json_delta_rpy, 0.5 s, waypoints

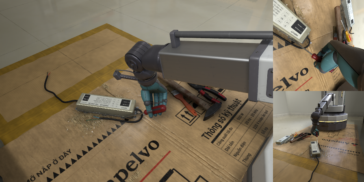R 635 34 78, -45 34 -83, 28 -82 -49, 7, tips 14 35 121, 20 59 122, 5 54 122, -12 54 118, -28 55 107. Camera 325 434 655, 51 -53 -68, -72 -69 0

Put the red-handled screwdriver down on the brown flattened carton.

{"arm": {"position": {"x": 1.4, "y": -1.9, "z": 2.0}, "rotation": {"roll": 0.0, "pitch": 0.0, "yaw": 0.3}, "grip": 0.00, "thumb": {"thumb_x": 5.5, "thumb_y": 21.9, "thumb_z": -10.0}, "index": {"index_x": -0.7, "index_y": -12.5, "index_z": -3.7}, "middle": {"middle_x": 0.0, "middle_y": -4.4, "middle_z": -2.7}, "ring": {"ring_x": 0.0, "ring_y": 0.1, "ring_z": 0.0}, "little": {"little_x": 0.1, "little_y": -0.4, "little_z": 0.0}}}
